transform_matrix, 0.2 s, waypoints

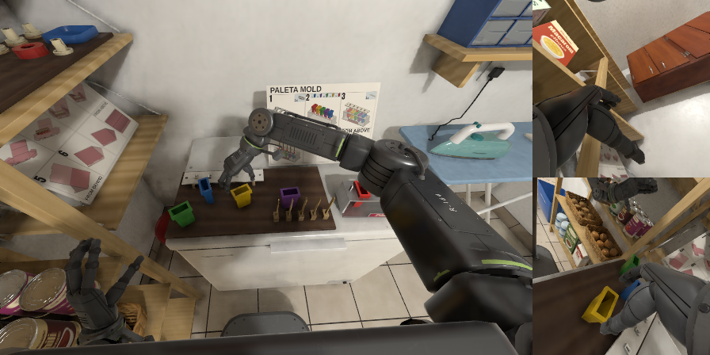R 488 59 126, 0 0 -100, -44 90 0, 73, tips 12 -3 104, 20 82 106, 6 83 105, -9 34 56, -18 33 50. L 263 270 214, 99 -15 6, 1 -30 -95, 81, tips 13 10 103, 18 -89 104, 3 -90 105, -11 -90 102, -24 -88 86. Base. Head -3 50. Camera 128 -3 587, 64 -3 -77, -5 -100 0
right matrix: -0.898 -0.441 -0.004 0.488 -0.441 0.898 0.001 0.059 0.003 0.003 -1.000 0.126; gripper: 0.073; thumb: 0.012 -0.003 0.104; index: 0.020 0.082 0.106; middle: 0.006 0.083 0.105; ring: -0.009 0.034 0.056; little: -0.018 0.033 0.050
left matrix: -0.161 0.008 0.987 0.263 -0.942 -0.300 -0.151 0.270 0.295 -0.954 0.056 0.214; gripper: 0.081; thumb: 0.013 0.010 0.103; index: 0.018 -0.089 0.104; middle: 0.003 -0.090 0.105; ring: -0.011 -0.090 0.102; little: -0.024 -0.088 0.086
base: 0.000 0.000 0.000
head: -0.050 0.880

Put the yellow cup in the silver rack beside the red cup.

right matrix: -0.898 -0.440 -0.004 0.487 -0.440 0.898 0.001 0.058 0.003 0.003 -1.000 0.125; ring: -0.009 0.034 0.055; little: -0.018 0.033 0.048
left matrix: -0.161 0.008 0.987 0.263 -0.942 -0.299 -0.151 0.271 0.294 -0.954 0.056 0.214
base: 0.000 0.000 0.001
head: -0.047 0.880
